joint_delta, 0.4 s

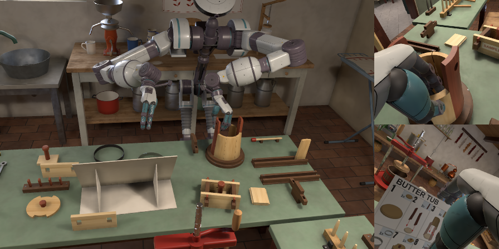R joints 66 65 -32 115 32 -69 47, 777 -431 313, 39 -13 -91, 90 -15 40, 119, tips 21 -14 152, 30 130 154, 6 130 155. L joints 123 20 -114 123 54 -91 160, 614 -49 164, 23 -26 -94, -70 -71 2, 9, tips 21 -42 153, 33 -72 154, 9 -71 155. Torso joints 481. Base. Camera 2053 -515 1121, -83 17 -54, 17 98 5

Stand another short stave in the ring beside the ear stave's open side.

Rt500500500i500500500m500500500 L500500500500500500500512t500508500i500493500m500490499 B500500500
